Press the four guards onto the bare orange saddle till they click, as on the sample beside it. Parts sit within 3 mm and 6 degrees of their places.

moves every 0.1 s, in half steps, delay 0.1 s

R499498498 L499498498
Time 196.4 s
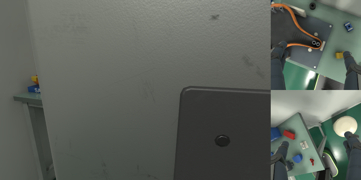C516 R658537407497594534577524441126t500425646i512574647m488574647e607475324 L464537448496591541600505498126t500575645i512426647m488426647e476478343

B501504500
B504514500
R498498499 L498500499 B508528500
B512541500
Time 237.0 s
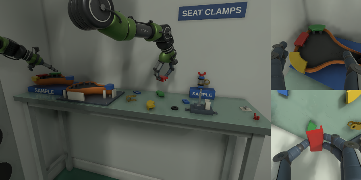C516 R537542454486595528410500457029t500477645i512523646m488523646e469478368 L354537491491558581599512503126t500575645i512426647m488426647e354477364

R457474507500508500500
R433472511500514500500
R407476516500518500500i500494499m500492497
R387482519500522500500
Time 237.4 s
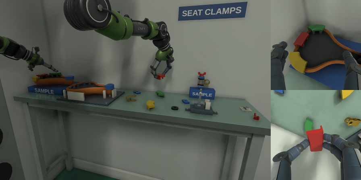C516 R531539455488595528408500460029t500477645i512523646m488523646e466478366 L354537491491558581599512503126t500575645i512426647m488426647e354477364

R372488521502522501500
R365494523502524499500
R363496525502524499500
R363498525502524501500t500510497i500492498m500490497
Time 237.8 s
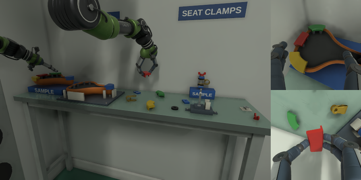C516 R512536458492595530404500472029t500477645i512523646m488522646e460479360 L354537491491558581599512503126t500575645i512426647m488426647e354477364

R363498525502524501500t500509497i500494498m500492497
R363498525502524501500t500510497i500492498m500490497
R363498525500524500500t500512496i500491498m500489497
R363498525499524502500
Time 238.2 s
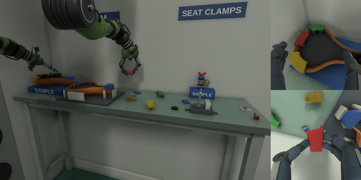C516 R486536463497595531401501487028t500477644i512523646m488522646e459479358 L354537491491558581599512503126t500575645i512426647m488426647e354477364

R363498525501524502500t500513496i500490497m500488497
R363500525501524502500
R363498525500524500500
R363498525500524500500
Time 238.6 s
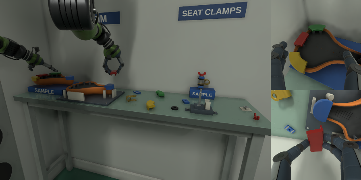C516 R467536467501595532400501500028t500478644i512523646m488522646e459478363 L354537491491558581599512503126t500575645i512426647m488426647e354477364

R363498525500524500500
R363500523499522502500
R368508522499522502500
R374518522499522502500
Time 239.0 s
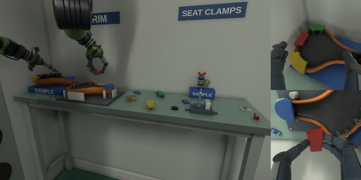C516 R444536471506595532401502514028t500478644i512523646m488522646e453477375 L354537491491558581599512503126t500575645i512426647m488426647e354477364

R391532518500522500500t500510497i500492498m500490497
R413540516500518500500t500512496i500490497m500488496
R440540508500514500500t500513496
R464534505499510502500
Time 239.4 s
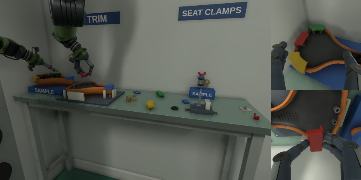C516 R425541474510595531403502526028t500478644i512523646m488522646e444473387 L354537491491558581599512503126t500575645i512426647m488426647e354477364

R483522502
Rt500508498i500493498m500491497
R499504498
hold
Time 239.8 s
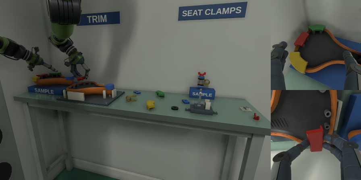C516 R420546475511595530405502530028t500477644i512523646m488522646e440470392 L354537491491558581599512503126t500575645i512426647m488426647e354477364

Rm500492498
hold
hold
hold
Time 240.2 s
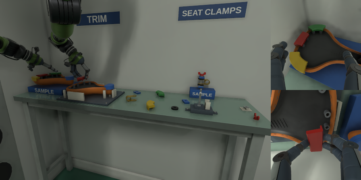C516 R420546475511595530405502530029t500477645i512523646m488522646e440470392 L354537491491558581599512503126t500575645i512426647m488426647e354477364

R503498497
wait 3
R496498501
R491498504501498502500
R479498509503498503500
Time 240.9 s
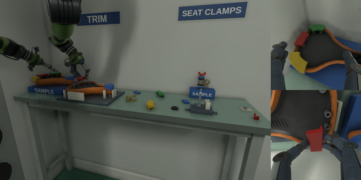C516 R420546475511595530405501530029t500477645i512523646m488522646e440470392 L354537491491558581599512503126t500575645i512426647m488426647e354477364

R470498512505496505500
R460498516504496507500
R460498518504496507500
R467498514504498507500
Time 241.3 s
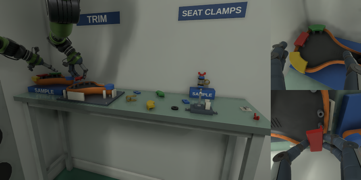C516 R416546477508594532404499528029t500477645i512523646m488522646e438469393 L354537491491558581599512503126t500575645i512426647m488426647e354477364

R475498510
R486498505
hold
hold
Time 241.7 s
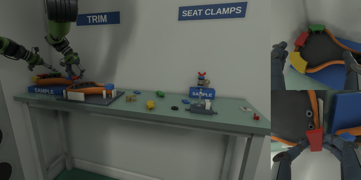C516 R411546479505594534404495527029t500477645i512523646m488522646e436468395 L354537491491558581599512503126t500575645i512426647m488426647e354477364

R501498498
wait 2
R497498497
R491498495
R482498491
R474498489
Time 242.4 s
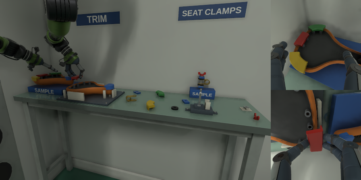C516 R410546479505594534404495527029t500477645i512523646m488522646e435467396 L354537491491558581599512503126t500575645i512426647m488426647e354477364

R468498487
R466498487
R470498488
R479498492
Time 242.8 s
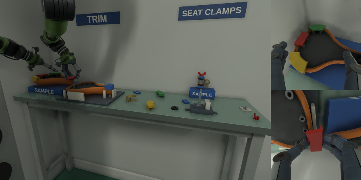C516 R405546478505594534404495527029t500477645i512523646m488522646e433467396 L354537491491558581599512503126t500575645i512426647m488426647e354477364

R489500495
hold
hold
hold
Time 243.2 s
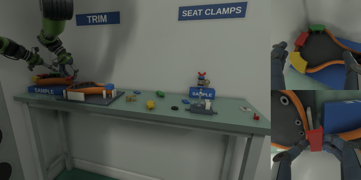C516 R402546477505594534404495527029t500477645i512523646m488522646e432466397 L354537491491558581599512503126t500575645i512426647m488426647e354477364

R506498493500498500500
R512500487
R520506479
R526512472500498500500
R529518471
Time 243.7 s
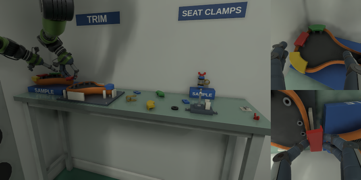C516 R404546476505594534404495527029t500477645i512523646m488522646e433467395 L354537491491558581599512503126t500575645i512426647m488426647e354477364

R526522474
R518524480
R511526489
R506524493
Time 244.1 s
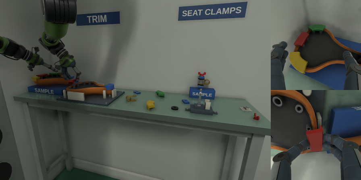C516 R408549472504594534404495526029t500477645i512523646m488522646e436470391 L354537491491558581599512503126t500575645i512426647m488426647e354477364

R503520497
R501514498
R501510498
hold
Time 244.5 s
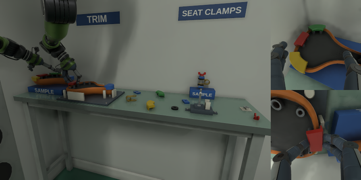C516 R408553471504594534404495526029t500477645i512523646m488522646e436470391 L354537491491558581599512503126t500575645i512426647m488426647e354477364

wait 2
Rt500507498i500495499m500494498
Rt500502500i500498500m500498500
Rt500499500i500501500m500501500
Rt500498500i500502500m500502500
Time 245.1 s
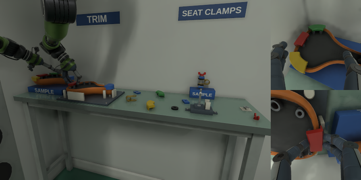C516 R408554471504594534404495526029t500477645i512523647m488523646e436469392 L354537491491558581599512503126t500575645i512426647m488426647e354477364

Rt500497500i500503500m500503500
Rt500496500i500504500m500504500
Rt500495500i500504500m500505500
Ri500503500
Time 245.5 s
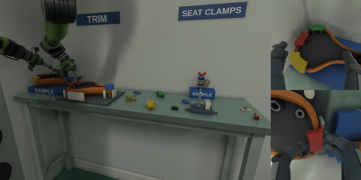C516 R408554471504594534404495526036t500473645i512526647m488526647e436469392 L354537491491558581599512503126t500575645i512426647m488426647e354477364

hold
Ri500501500
hold
R501496498499498502500
R502490499501498504500
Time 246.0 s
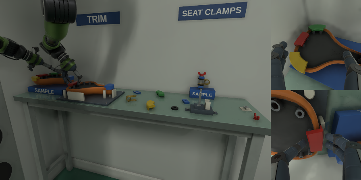C516 R408554471504594534404495526043t500470645i512529647m488529647e436469392 L354537491491558581599512503126t500575645i512426647m488426647e354477364

R502478499502500507500
R501468498502500509500
R494468500504500509500
R483478502502500509500
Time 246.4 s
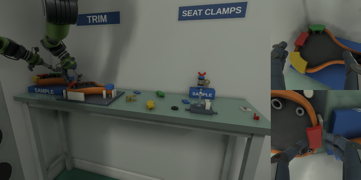C516 R408550471500594534404491525043t500470645i512529647m488529647e438471389 L354537491491558581599512503126t500575645i512426647m488426647e354477364

R474488505
R469498506
R481516503
R495532496
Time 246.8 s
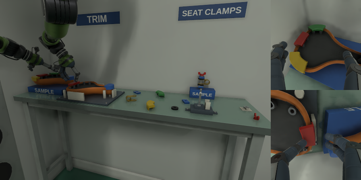C516 R404549472498594535404488525043t500469645i512529647m488529647e437470390 L354537491491558581599512503126t500575645i512426647m488426647e354477364

R504542493t500500501
R507550489501500502500t500502501
R507546489t500502501
R502540492t500501502
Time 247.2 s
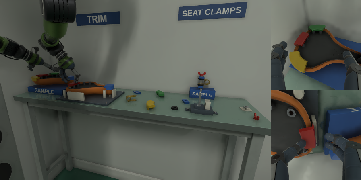C516 R404551472500593536404490526043t500469644i512529647m488529647e436469391 L354537491491558581599512503126t500575645i512426647m488426647e354477364

R495518496t500500503
R489494501t500499504
R489484501
R498482499
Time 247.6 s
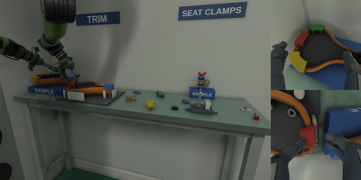C516 R404551472500594535404490526045t500468646i512529647m488529647e435469391 L354537491491558581599512503126t500575645i512426647m488426647e354477364

R516486496499500502500
R532492490499500496500t500504500
R532510488498500491500t500502499
R521528491498500491500t500508499i500495500m500496500
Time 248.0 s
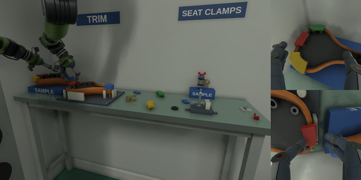C516 R406549472500594535404491525043t500469647i512529647m488529647e437471390 L354537491491558581599512503126t500575645i512426647m488426647e354477364

R512532495498500493500t500509499m500495500
R502526499t500507499i500495500m500495500
R501514498i500495500m500495500
Rt500502499i500499500m500499500
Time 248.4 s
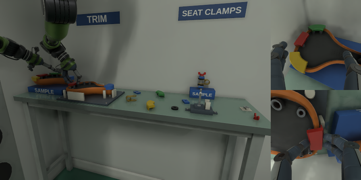C516 R408554471504594533403495526031t500476646i512525647m488525647e436470391 L354537491491558581599512503126t500575645i512426647m488426647e354477364

R501502498t500515495i500491497m500492498
Rt500526489i500482494m500483494
Rt500531485i500477491m500478492
Rt500529486m500480492
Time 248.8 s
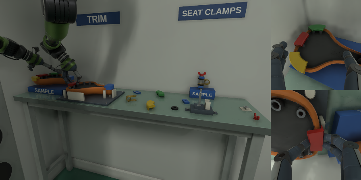C516 R408554471504594533404495526027t500479645i512524646m488522646e436469391 L354537491491558581599512503126t500575645i512426647m488426647e354477364

R499496498t500527487m500480493
R499490498
R499488498t500528487
hold
hold
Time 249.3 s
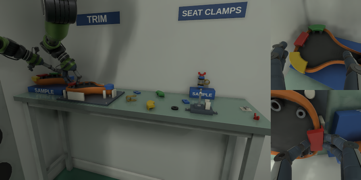C516 R408553471504594533403495526026t500479645i512524646m488522646e436470391 L354537491491558581599512503126t500575645i512426647m488426647e354477364

hold
hold
R503498497
R505502497
R505504497
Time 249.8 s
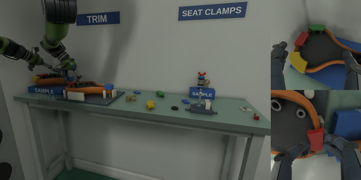C516 R408553471503594533403494526026t500479645i512524646m488522646e436470391 L354537491491558581599512503126t500575645i512426647m488426647e354477364

R502504499
hold
R498500499t500521491i500482494m500485495
Rt500507498i500494499m500495499
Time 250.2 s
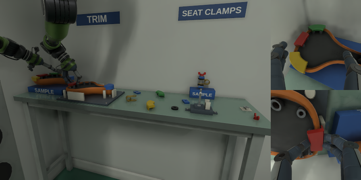C516 R408554471504594533404495526026t500479645i512524646m488522646e436470391 L354537491491558581599512503126t500575645i512426647m488426647e354477364

Rt500499500i500501500m500501500
Rt500498500i500502500m500502500
Rt500498500i500504500m500503500
Rm500503500
Ri500501500m500502500
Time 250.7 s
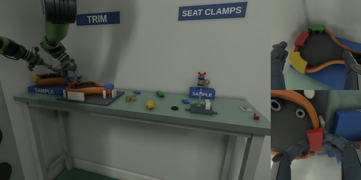C516 R408554471504594533403495526034t500475645i512527647m488525646e436469392 L354537491491558581599512503126t500575645i512426647m488426647e354477364

hold
R501498496t500495500i500502500m500503500
R503492497t500489500i500506500m500507501
R505484497i500506500
R518472496501498498500t500494500m500505500
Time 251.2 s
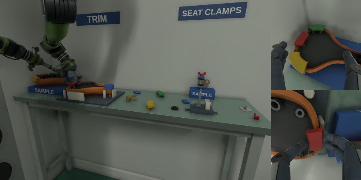C516 R408554471504594533403495526041t500471645i512529647m488528646e436469391 L354537491491558581599512503126t500575645i512426647m488426647e354477364

R533462494501496496500
R560458492504492493500
R586462490505490489500m500501500
R609472486506486487500
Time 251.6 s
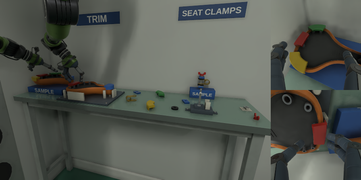C516 R412548471505594534403496524051t500465645i512533647m488533646e440472387 L354537491491558581599512503126t500575645i512426647m488426647e354477364

R626484487504486485500
R635494485505484483500
R639498484505484483500
R639498484505484483500
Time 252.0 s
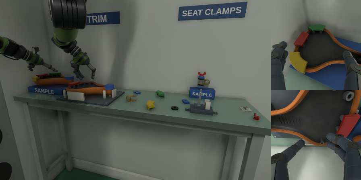C516 R432545469509593537401503516052t500465645i512533647m488533646e449476377 L354537491491558581599512503126t500575645i512426647m488426647e354477364

R641498485505486483500
R641498485505486483500
R639500484505486481500
R639500484505484481500
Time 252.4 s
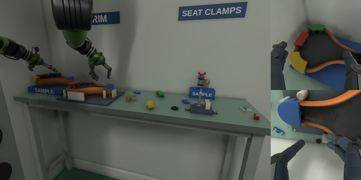C516 R455545468514591540401512507052t500465645i512533647m488533646e457478367 L354537491491558581599512503126t500575645i512426647m488426647e354477364

R639500484505484481500
R639500484503486482500
R639500484503486482500
R639500486503486480500
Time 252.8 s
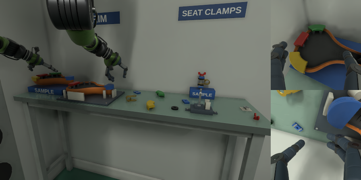C516 R478545466519588543402522498052t500465645i512533647m488533646e460479358 L354537491491558581599512503126t500575645i512426647m488426647e354477364

R641500487503486480500
R639500484503486480500
R639500484503486480500
R637508485503486480500
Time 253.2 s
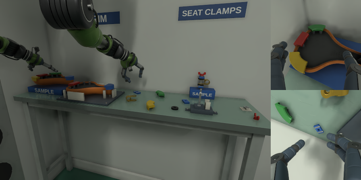C516 R501545464524585546406532491052t500465645i512533647m488533646e459479355 L354537491491558581599512503126t500575645i512426647m488426647e354477364

R632518486503486480500
R617530488503488482500
R600538490500490484500
R572538493501492488500
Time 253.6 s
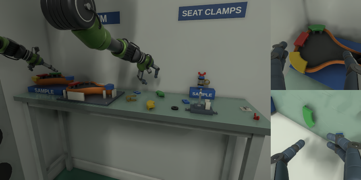C516 R523547462529582549411542484052t500465645i512533647m488533646e459479357 L354537491491558581599512503126t500575645i512426647m488426647e354477364

R549530495500494492500
R526518497
R509508496
hold
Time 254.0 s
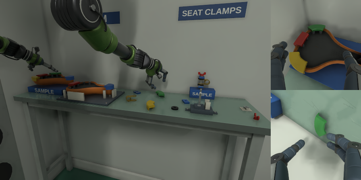C516 R533553461532580551414547480052t500465645i512533647m488533646e462479362 L354537491491558581599512503126t500575645i512426647m488426647e354477364

hold
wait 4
R500498500
hold
hold
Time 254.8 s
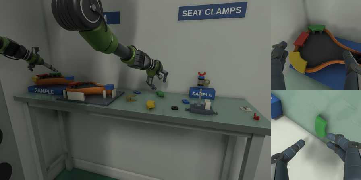C516 R534553461532580551414547480052t500465645i512533647m488533646e462478363 L354537491491558581599512503126t500575645i512426647m488426647e354477364

hold
R500500500497502503500
R502502501492502506500
R503506503487504511500
R505510505479506515500
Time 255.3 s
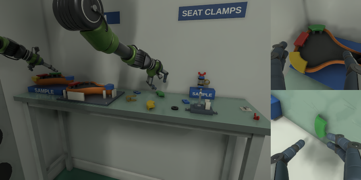C516 R534554462530583548412544480052t500465645i512533647m488533646e463478364 L354537491491558581599512503126t500575645i512426647m488426647e354477364

R506516508471510521500
R508520510466510526500
R507522512463510529500
R507522512461508531500
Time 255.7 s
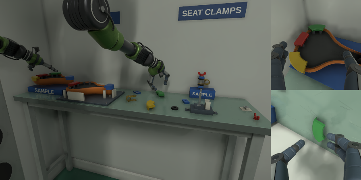C516 R535557463521593531407529479052t500465645i512533647m488533646e468477373 L354537491491558581599512503126t500575645i512426647m488426647e354477364

R507522512461506529500
R508522510461504529500
R508524508466502524500
R506526508472502519500
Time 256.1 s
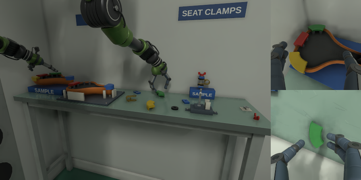C516 R536561464508599512403511478052t500465645i512533647m488533646e474474383 L354537491491558581599512503126t500575645i512426647m488426647e354477364

R503528505480502513500
R501526502487502509500
R500520500
R499514498
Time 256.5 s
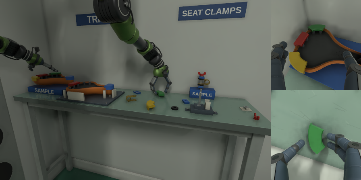C516 R537566465500600500402501478052t500465645i512533647m488533646e481469395 L354537491491558581599512503126t500575645i512426647m488426647e354477364

R499508498
hold
hold
hold
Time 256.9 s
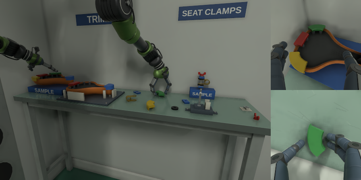C516 R537568465500600500402500478052t500465645i512533647m488533646e482467397 L354537491491558581599512503126t500575645i512426647m488426647e354477364

Rt500504500i500496500m500496500
Rt500512500i500488500m500488500
Ri500488500
Rt500512500i500488500m500488500
Rt500506500i500496500m500496500
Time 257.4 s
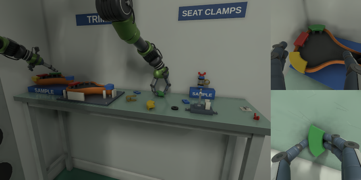C516 R537568465500600500402500478032t500475646i512523647m488524647e482467397 L354537491491558581599512503126t500575645i512426647m488426647e354477364

Rt500505498i500496498m500497499
Rt500511496i500492497m500493497
Rt500515494i500489496m500489496
Rt500514495
R499490498t500515495i500487496m500488496
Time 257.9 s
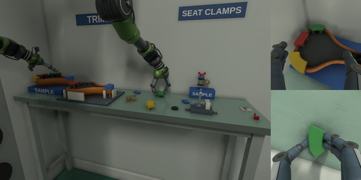C516 R537568465500600500402500478030t500476645i512524647m488524646e482467397 L354537491491558581599512503126t500575645i512426647m488426647e354477364

R496482499500498500500t500514496
R492464500500496500500
R482448499500490500500
R465428499500484500500
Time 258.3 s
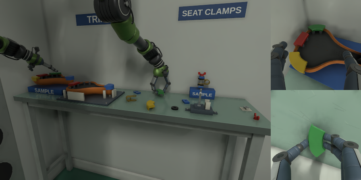C516 R536565465500600500403500477030t500476645i512523647m488523646e481468395 L354537491491558581599512503126t500575645i512426647m488426647e354477364

R448414500500476500500
R427412503500468500500
R410422504500462500500
R391442505500458500500
